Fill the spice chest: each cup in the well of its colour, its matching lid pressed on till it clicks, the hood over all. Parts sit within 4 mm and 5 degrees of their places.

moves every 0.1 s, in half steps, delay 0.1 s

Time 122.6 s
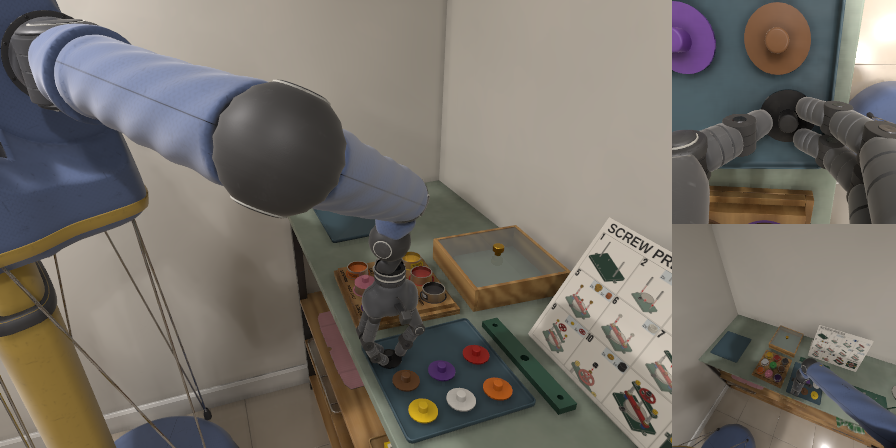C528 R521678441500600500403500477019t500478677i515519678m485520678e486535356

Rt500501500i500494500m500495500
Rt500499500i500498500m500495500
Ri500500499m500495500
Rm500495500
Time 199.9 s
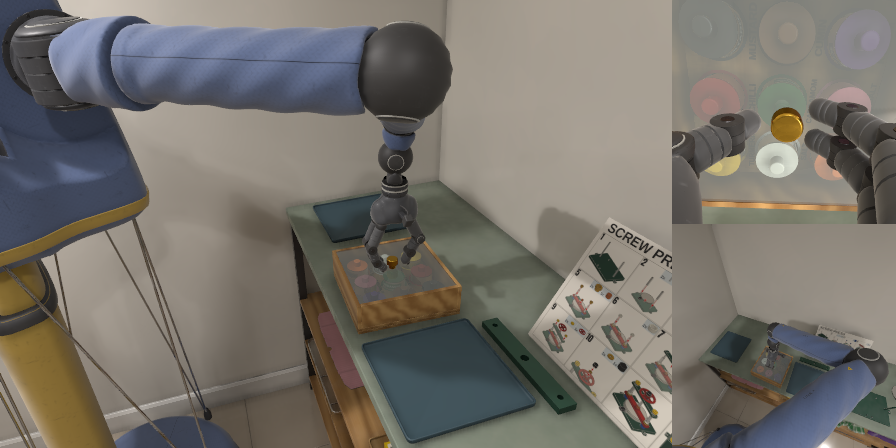C528 R529661501498600500403498476040t500468676i515531678m485530678e520530404

R497472501
R496452500
R496432500e493470484
R497416501e492464486
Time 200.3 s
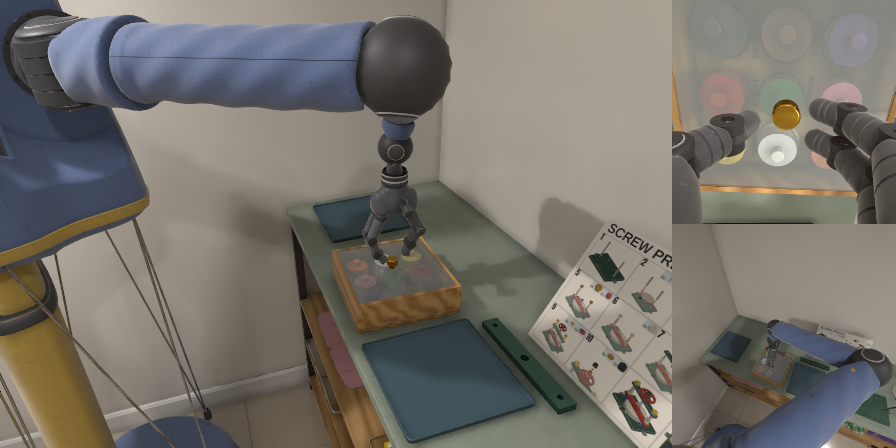C528 R529651501498600500403498476040t500468676i515531678m485530678e519526402

R497408501499500497500e491468485
R496412502e491472480
R497424501e493476489
R497444501e495478492
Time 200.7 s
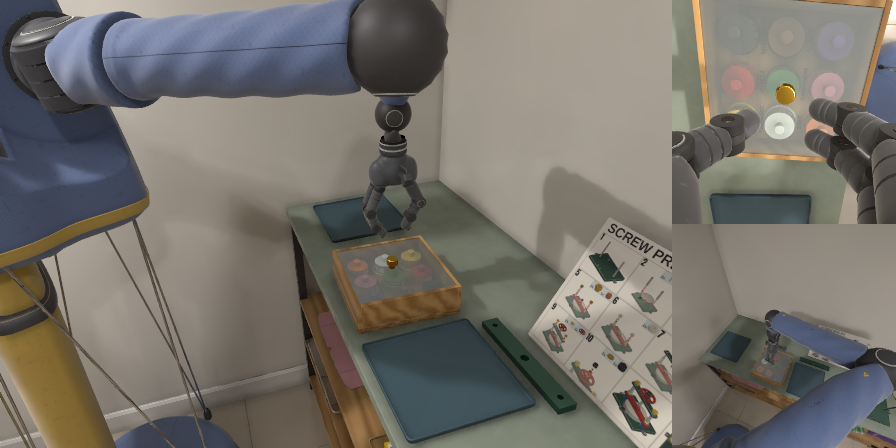C528 R529633501500600501403500476040t500468676i515531678m485530678e517519398

R497464501e497484493
R496480502500500500500e498490496
hold
hold
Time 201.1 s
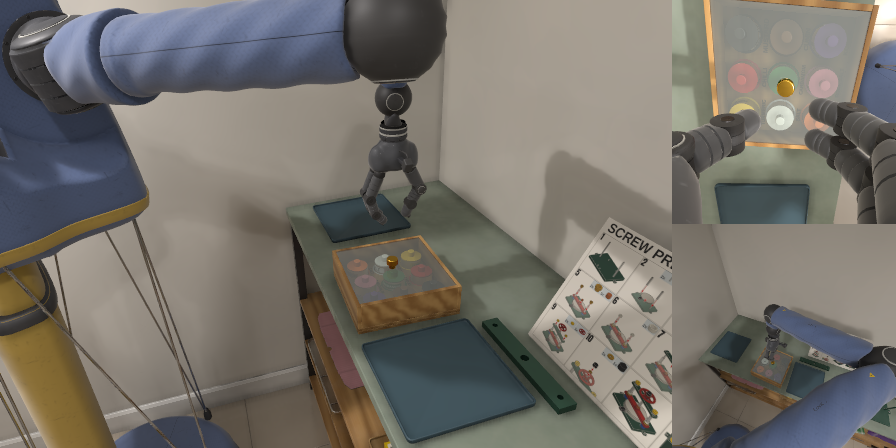C528 R529628501500600501403500476040t500468676i515531678m485530678e516516398

hold
hold
hold
hold
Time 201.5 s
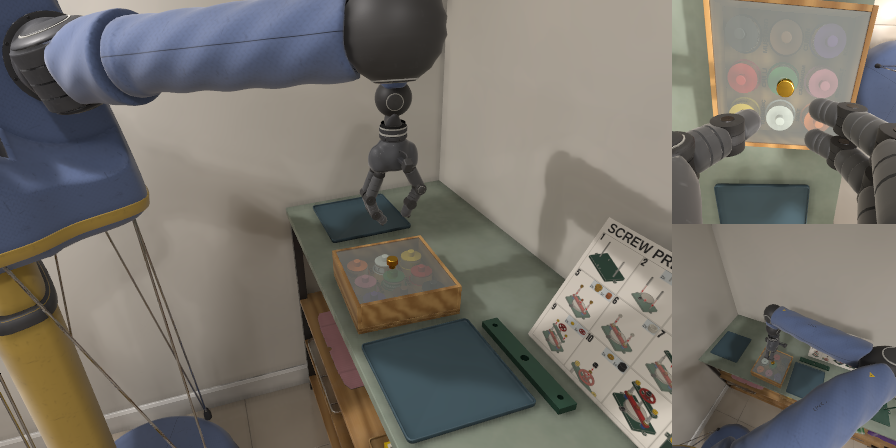C528 R529628501500600500403500476040t500468676i515531678m485530678e516516398

hold
hold
hold
hold
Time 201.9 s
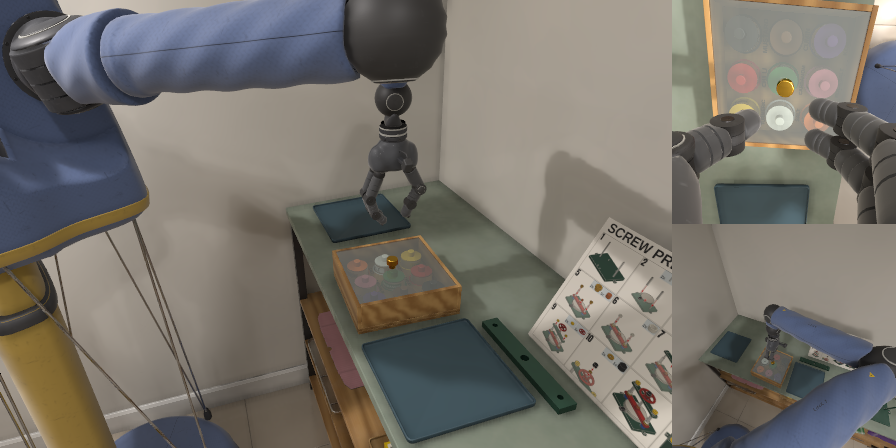C528 R529628501500600500403500476040t500468676i515531678m485530678e516516398

done
